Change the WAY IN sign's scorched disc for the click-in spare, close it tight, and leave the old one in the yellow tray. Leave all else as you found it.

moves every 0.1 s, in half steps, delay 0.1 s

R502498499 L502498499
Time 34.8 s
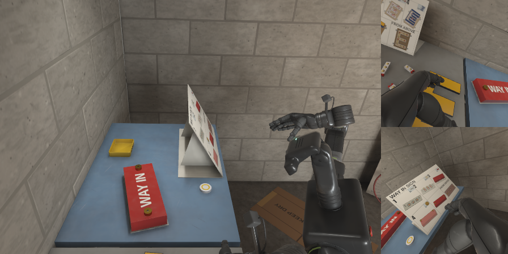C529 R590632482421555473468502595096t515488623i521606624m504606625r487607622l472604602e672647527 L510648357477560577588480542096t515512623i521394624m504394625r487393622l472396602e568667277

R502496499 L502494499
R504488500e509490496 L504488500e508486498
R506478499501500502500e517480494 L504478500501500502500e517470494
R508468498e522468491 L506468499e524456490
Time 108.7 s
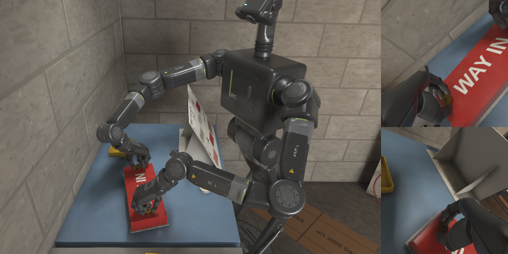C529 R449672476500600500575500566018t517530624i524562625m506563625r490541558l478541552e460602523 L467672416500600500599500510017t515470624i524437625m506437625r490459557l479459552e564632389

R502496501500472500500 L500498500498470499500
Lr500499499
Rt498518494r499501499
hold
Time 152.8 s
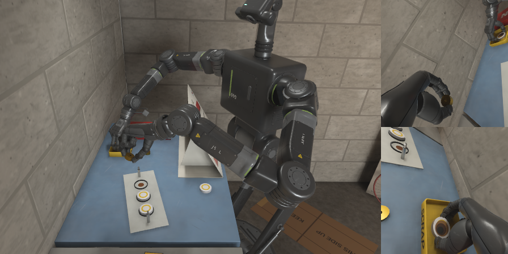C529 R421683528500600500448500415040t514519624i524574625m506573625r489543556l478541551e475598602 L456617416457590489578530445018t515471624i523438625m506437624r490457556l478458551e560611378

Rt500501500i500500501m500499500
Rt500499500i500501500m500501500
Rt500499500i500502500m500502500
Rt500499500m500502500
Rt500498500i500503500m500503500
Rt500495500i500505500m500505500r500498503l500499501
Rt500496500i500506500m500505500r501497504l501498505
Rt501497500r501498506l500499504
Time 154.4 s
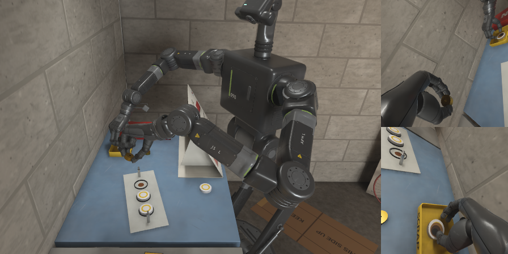C529 R420675528497600499448498415024t516533621i523572625m506571623r491540563l479539557e477595604 L456617417457590489578530445018t515471624i523438625m506437624r490457556l478458551e560611378

R547452451494464531500
R566478420497446526500i500502500r500500501l500500501e490498490 Lt501481494i499509497
R574492406502436517500
R577496401506434510500
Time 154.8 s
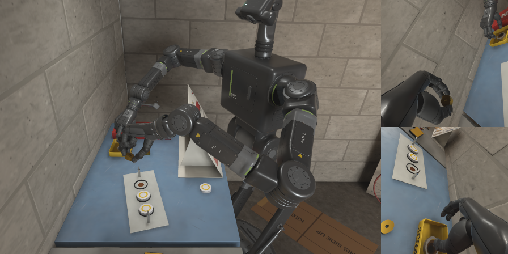C529 R429667518479597493473488405050t515515625i524579626m506579625r491540565l479539559e479593608 L456617417457590489578530445018t514471624i523438625m506437624r490457556l478458551e560611378

R579500402507432504500
R578498403507434504500
R575496404507432504500
R577496405507432504500e452516417
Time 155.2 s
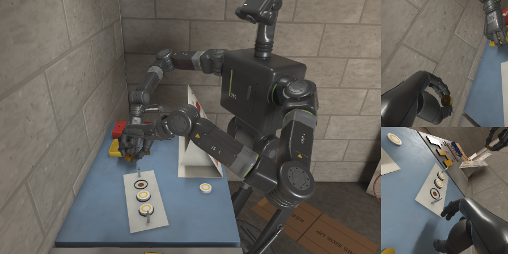C529 R443667498479597489518492402050t515514625i524579626m506579625r491540566l479539559e471595598 L456617416457590489578530445018t514471624i523438625m506437624r490457556l478458551e560611378

R575498404506432506500e453516406
R575498404506434506500e456516396
R575498404506434506500e462520386
R578498403507434504500e468516375
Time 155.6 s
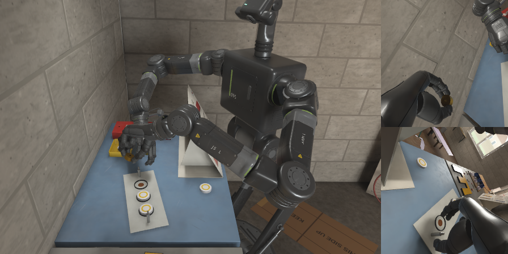C529 R457667479482597484560498420050t515514625i524579626m506579625r491540566l479539559e462599580 L456617416457590489578530445018t514471624i523438625m506437624r490457556l478458551e560610378

R575496404506434506500
R577496408506434506500
R580498411509432505500
R592500427510430503500e507506361
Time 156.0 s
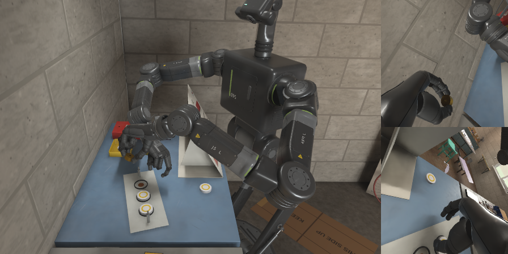C529 R472667459487597481589504455050t515514625i524579626m506579625r491540566l479539559e457602555 L456617416457590489578530445018t514471624i523438625m506437624r490457556l478458551e560610378

R602502451512430502500e517502373
R612506483516430500500e522502392
R614508512517434498500e524506413
R611510531518440496500e525508429
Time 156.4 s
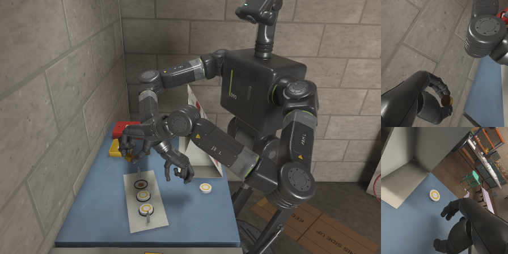C529 R493668451494599486600506502050t515514625i524579626m506579625r491540566l479539559e459603530 L456617416457590489578530445018t514471624i523438625m506437624r490457556l478458551e561610378

R611510538520444497500e529512434
R601510537517450498500e530510437
R580508530513460498500e528510449
R552504521510474499500e520506463
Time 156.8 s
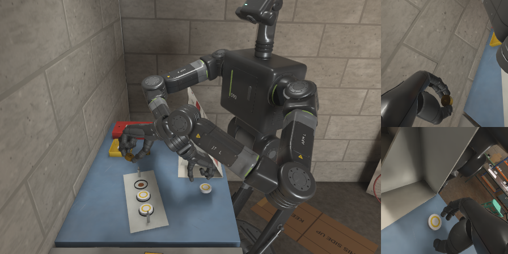C529 R513670457499600497592502539050t515514625i524579626m506579625r491540566l479539559e464604516 L457617416457590489578530445018t514471624i523438625m506437624r490457556l478458551e560610378

R526500512505488498500
hold
hold
R501498503500500500500
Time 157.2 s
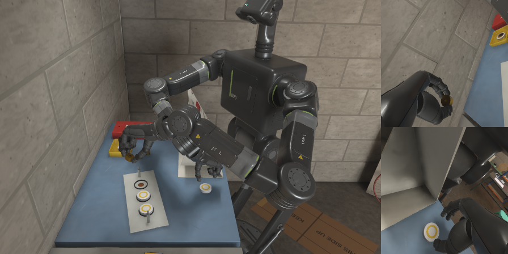C529 R518671459500600500589500546050t515514625i524579626m506579625r491540566l479539559e466605512 L456617416457590489578530445018t514471624i523438625m506437624r490457556l478458551e560611378

R501502503t500498500i500502500m500502500
R502516501t500493500i500507500m500507500
R500534500
R499548502
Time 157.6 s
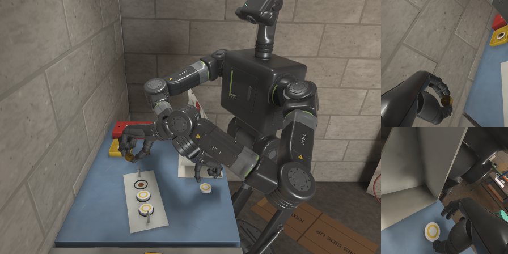C529 R518673459500600500589500546058t515511625i524583626m506583625r491540566l479539559e467606512 L457617416457590489578530445018t514471624i523438625m506437624r490457556l478458551e560611378

R499552502
R499546502
R501536503
R501518503
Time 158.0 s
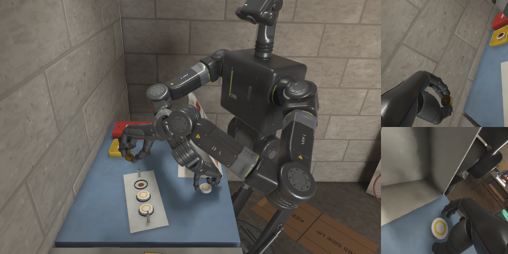C529 R518683459500600501589500546064t514508625i524586626m506586625r491540566l479539559e469612511 L456617416457590489578530445018t514471624i523438625m506437624r490457556l478458551e560611378

hold
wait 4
R498500504
hold
Rm500500501
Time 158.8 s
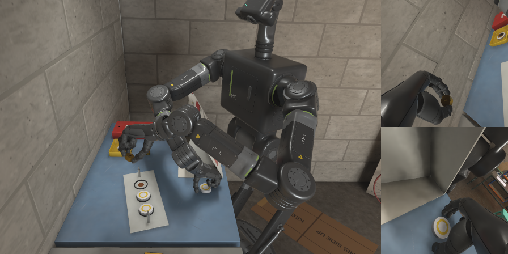C529 R518684459500600500589500546064t514508625i524586626m506586625r491540566l479539559e470613511 L456617416457590489578530445018t514471624i523438625m506437624r490457556l478458551e560611378

hold
Rt501500500
Rt501502500i500498500m500497500
R501498503t500508500i500492500m500492500
Rt500511500i500489500m500488500
R501498503t500511500i500488500m500488500 Lt503481494m500510496
Rt500510500i500495500
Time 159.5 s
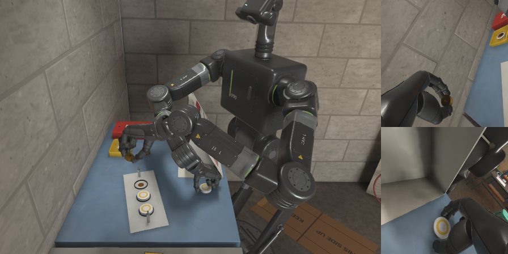C529 R518684459500600500589500546051t515514625i524579626m506579626r491540566l479539559e470613512 L456617416457590489578530445018t514471624i523438625m506437624r490457556l478458551e560611378

Rt500499500i500499500m500499500
Rt501507499i499496499m500497499r499500499l500500499
Rt501515497i499491498m500493497r500500497l500500497
Rt502522495i499489498m500490497r500500497l501500497
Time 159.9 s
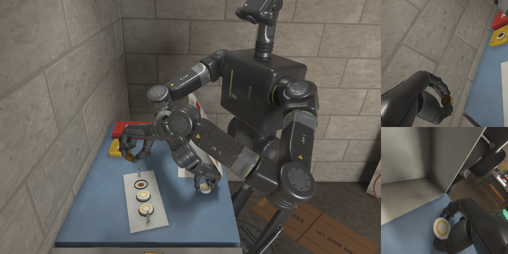C529 R518684459500600500589500546043t515517625i524575626m506575626r490540565l479539559e470613512 L456617416457590489578530445018t515471624i523438625m507437624r490457556l478458551e560611378

Rr500500497
Rt502522495i499488498m500489497r500500497l501501498
Rt501522495m500488497l500500498
Rr500500497l500500498
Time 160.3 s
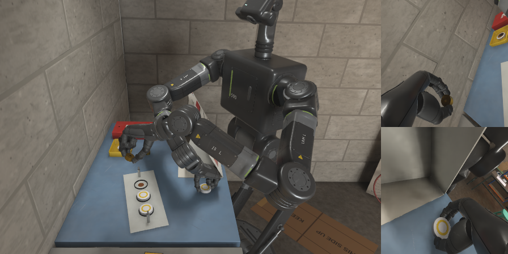C529 R518684459500600500589500546041t515518624i524574625m506574625r490540561l479540555e470613512 L456617416457590489578530445018t515471624i523438625m507437624r490457556l478458551e560611378

Rr500500497l500500498
hold
Rr500501498l500501498
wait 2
R498470504497502501500r499501499l500501499e489478503
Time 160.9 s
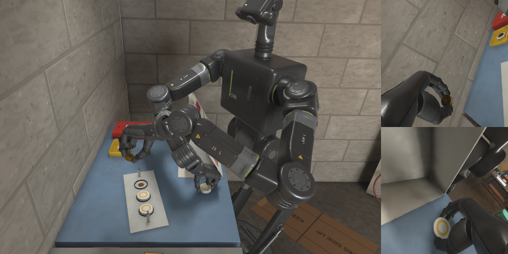C529 R518684459500600500589500546041t515518624i525574625m506574625r491541558l479540552e470613511 L456617416457590489578530445018t515471624i523438625m507437624r490457556l478458551e560611378

R494440503496508500500e477464517
R484408505492520498500e463452539
R474394506489532496500t503522496r500501499e456446556
R467384507486540497500
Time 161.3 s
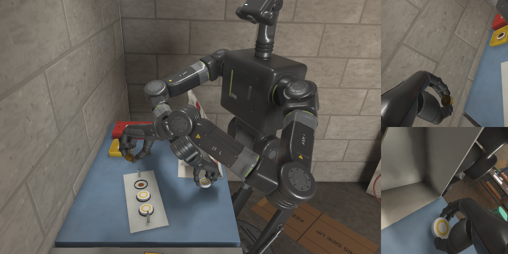C529 R516674459500600498591501541041t515518624i525574625m506574625r490542557l478541551e466607515 L457617416457590489578531445018t515471624i523438625m507437624r490457556l478458551e560610378

R467382507484542496500
R468382505484542496500
R469382506486540497500e473442570
R469382506486540497500e479440568
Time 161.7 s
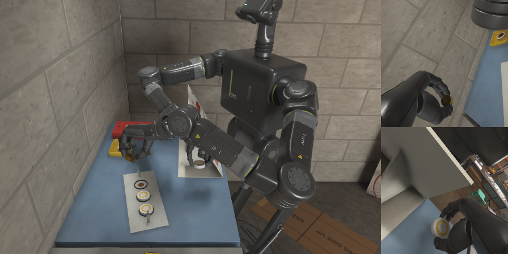C529 R510652460500599487599502514041t515517625i525573625m506573625r490542556l478541551e458597530 L456617416457590489578530445018t515471624i523438625m507437624r490457556l478458551e560611378

R468382505486542497500e484442567
R467384507484542496500e490446569
R467384507484542496500
R462382507483548498500
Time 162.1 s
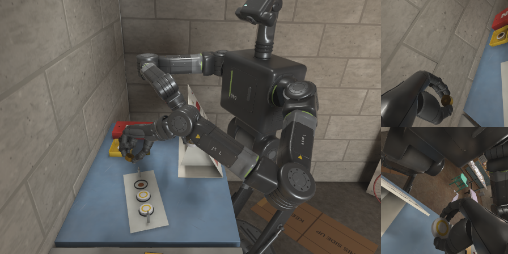C529 R503629460497597478599500486041t515517625i525573625m506573625r490542556l478541551e454585543 L456618416457590489578530445018t515471624i523438625m507437624r490457556l478458551e560611378

R460390506484554496500 Lt501481494i499508498
R453406506485562494500e508450573
R447424505489568492500e511454572
R444452503491572491500e513462564
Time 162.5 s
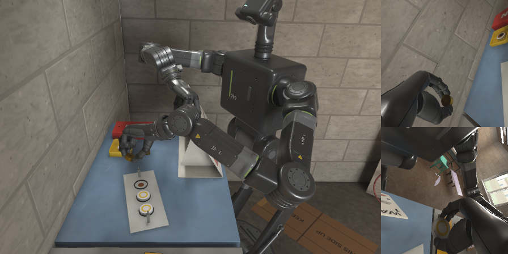C529 R495607461490595469588494452041t515517625i525573625m506573625r490542556l478541551e455575557 L456617416457590489578530445018t515471624i524438625m507437624r490457556l478458551e560611378

R444482503492574489500e515472556
R444512503495574488500e514480546
R444534502499572486500e510486533
R444556502501572485500e503502520
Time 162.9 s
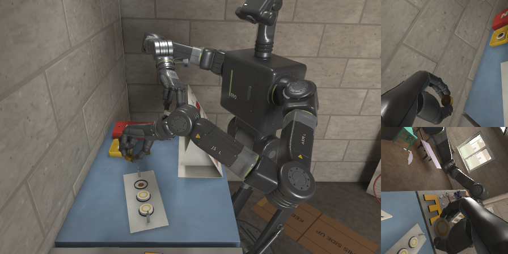C529 R483603462481594472554486417041t515517625i525573625m506573625r490542556l478541551e458569569 L456617416457590489578530445018t515471624i524438625m507437624r490457556l478458551e560611378

R444572502502572483500
R444590502502572483500
R445600500505568482500
R450608500507564483500
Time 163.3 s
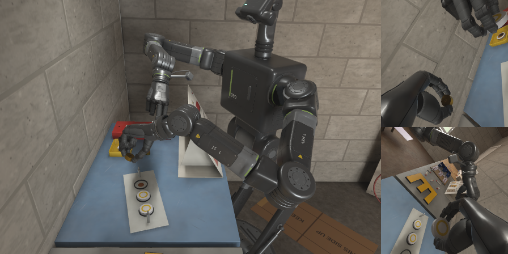C529 R471616462481597482506483402041t515517625i525573625m506573625r490542556l478541551e458572570 L456617416457590489578530445018t515471624i524438625m507437624r490457556l478458551e560611378

R452610501507560483500
R456612501506556485500e492562468
R456614501507554483500e494560469
R459612500507550483500
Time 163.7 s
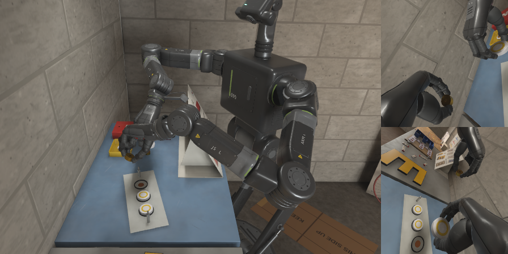C529 R461638463488599493464489407041t515517625i525573625m506573625r490542556l478541551e456583565 L456617416457590489578530445018t515471624i524438625m507437624r490457556l478458551e560611378

R461610501506548485500
R469590503506540489500
R478568502505530491500
R490536501
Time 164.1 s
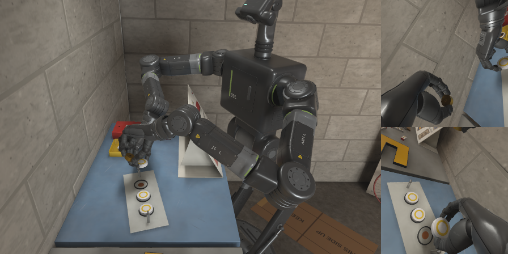C529 R454659463498600499436498423041t515517625i525573625m506573625r490542556l478541551e456595559 L456617416457590489578530445018t515471624i524438625m507437624r490457556l478458551e560611378

R499514502501506498500
R501500503
hold
hold
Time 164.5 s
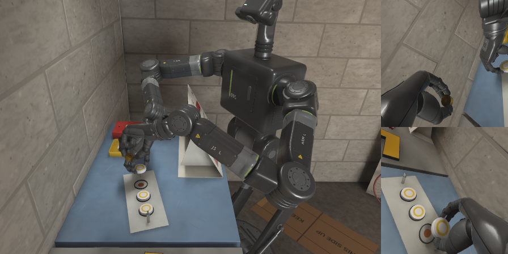C529 R452664463500600500431500428041t515517625i525573625m506573625r490542556l478541551e456598558 L456617416457590489578530445018t515471624i524438625m507437624r490457556l478458551e560611378

R502520501e501506494
R502544501e503518495
R501564503e507532492
R502566501e508538493
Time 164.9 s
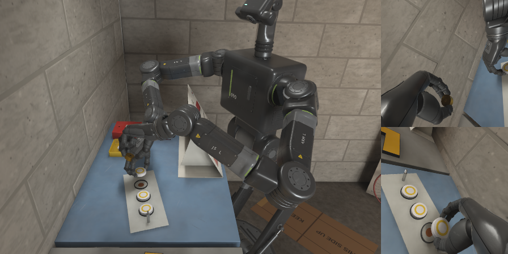C529 R452670463500600500431500428041t515517625i525573625m506573625r490542556l478541551e456600557 L456617416457590489578530445018t515471624i524438625m507437624r490457556l478458551e561610378

R502558501e508534493
R502544501e506526497
R501530503499500502500e505520498
R501520503e504512497
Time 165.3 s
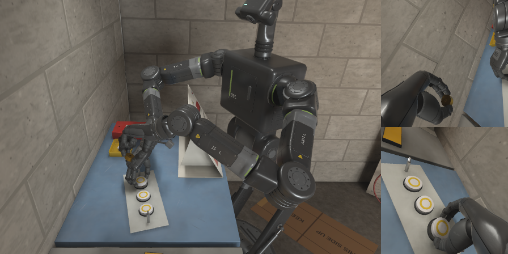C529 R452681463500600500431500428041t515517625i525573625m506573625r490542556l478541551e458606556 L456617416457590489578530445018t515471624i524438625m507437624r490457556l478458551e561611378

R502508501
Rt502523495i498489498m500491498r500501499
hold
hold
R502498501500500500500
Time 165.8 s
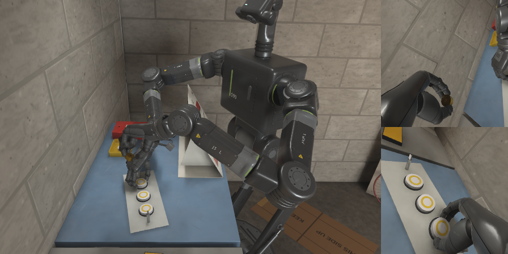C529 R452682463499600500431499428041t516517625i524573625m506573625r490543556l478541551e458608555 L456617416457590489578530445018t515471624i524438625m507437624r490457556l478458551e561610378

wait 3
R502498501
Rt500523495
hold
hold
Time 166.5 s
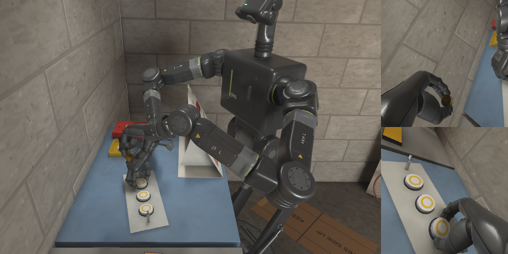C529 R452682463499600500431499428041t516517625i524573626m506573625r490543556l478541551e458608555 L456617416457590489578530445018t515471624i524438625m507437624r490457556l478458551e560610378

Rt502522495
R502500501t501511498i499495499m500495499
R501502503t501500500i500501500m500499500
R503504504t500499500m500501500
R503504504501500498500t500499500i500502500m500502500
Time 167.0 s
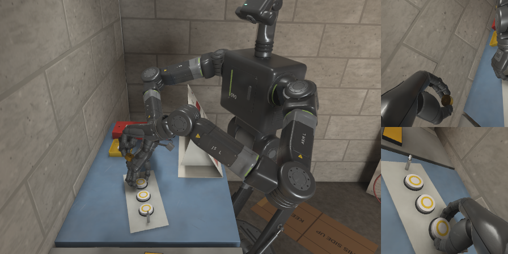C529 R452682463499600500431499428043t515516625i524574626m506573625r490543556l478541551e458608555 L456617416457590489578530445018t515471624i524438625m507437624r490457556l478458551e561610378

Rt500499500i500502500m500503500
R501502503t500498500i500504500m500504501
Rt500496500i500505500m500507501r500499502l500499503
Rt500498500m500509501r500498506
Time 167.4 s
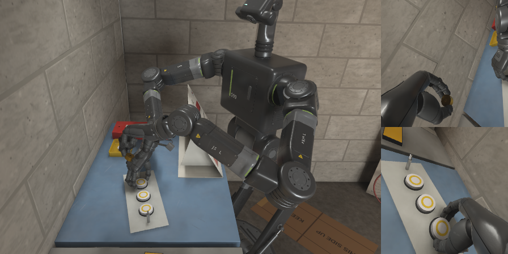C529 R452682463500600500431500428047t515514625i524576626m506574624r490543556l478541551e458608555 L456617416457590489578530445018t515471624i524438625m507437624r490457556l478458551e561610378

Rt500500499m500506501r500498504l501498504
Rt500501500m500501500r500497504l501499504
Rt500501500m500498500r500498504l500500503
R502496501l500500503
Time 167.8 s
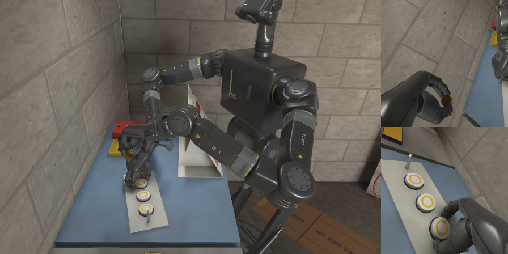C529 R452683463500600500431500428054t515513624i524580626m506582626r490540561l479539556e458608555 L456617416457590489578530445018t515471624i524438625m507437624r490457556l478458551e560610378

R502490501
R503482499r500501502
R503478499l500500501
R502480501
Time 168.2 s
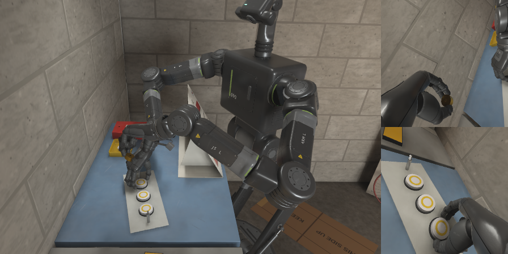C529 R452681463500600500431500428053t515513624i524580626m506581626r490539564l478539558e458607555 L456617416457590489578530445018t515471624i524438625m507437624r490457556l478458551e561610378

R499486502
Rr500500501
R502496501
hold
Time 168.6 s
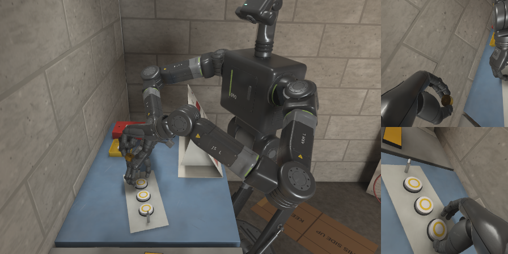C529 R452679463500600500431500428053t515513624i524580626m506581626r490540566l478539559e458606556 L456617416457590489578530445018t515471624i524438625m507437624r490457556l478458551e561610378

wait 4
R502498501
hold
hold
R502498501t500503500i500496500m500496500
Rt500509500i500491500m500491500
Rt500512500i500488500m500488500
Rt500511500i500487500m500487500
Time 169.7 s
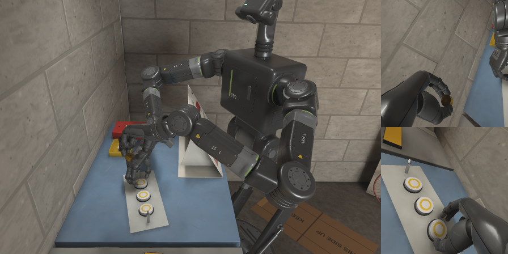C529 R453679463500600500431500428042t515518625i524574626m506574626r490540566l478539559e458606556 L456617416457590489578530445018t515471624i524438625m507437624r490457556l478458551e561610378

Rt500510500i500494500m500494500
Rt500504500i499495500m500495500
Rt500504500 Lt502481494i499509497m499511495
Rt500503499i499496499m500496499r500500499l501500500
